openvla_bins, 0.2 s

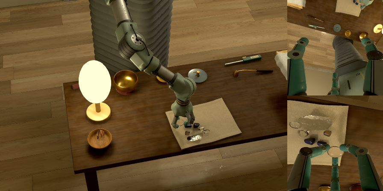R 166 123 1858, -2 66 75, -99 -14 9, 31, tips 0 -24 146, 20 11 145, -21 12 146. L 301 -528 1677, -1 65 76, -54 64 -55, 142, tips 0 82 147, 71 -41 147, -71 -41 147. Camera 2244, 1 -65 -76

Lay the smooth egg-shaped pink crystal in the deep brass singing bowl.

104 101 131 124 130 138 29 128 128 128 128 128 128 128 128 128 128 128 128 128 128 128 255 128 128 128 128 128 128 128 128 128
